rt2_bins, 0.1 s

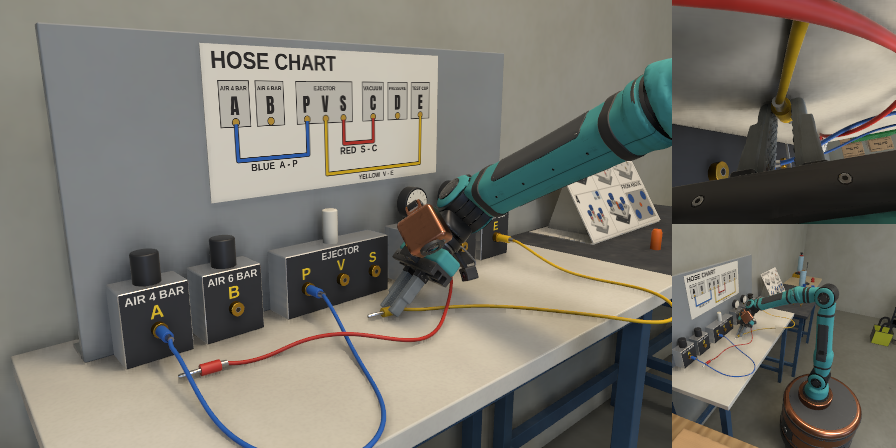R 660 55 16, 12 70 -71, -99 17 0, 14. Camera 50 640 350, 77 -59 -22, -61 -79 -2

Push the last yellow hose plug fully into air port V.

0 128 128 130 128 128 125 255
